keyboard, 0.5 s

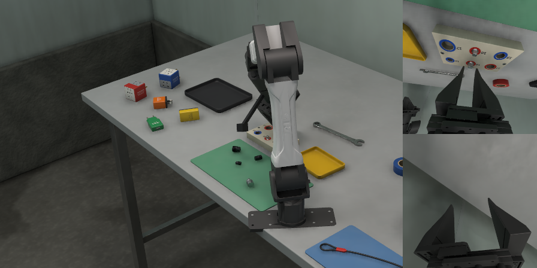R 732 849 1567, -2 100 -7, -100 -2 9, 75. L 129 921 1614, 42 86 28, -55 0 83, 24. Camera 964, -4 50 87, 100 9 0

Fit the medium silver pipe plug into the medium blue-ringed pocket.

L> f4 x24
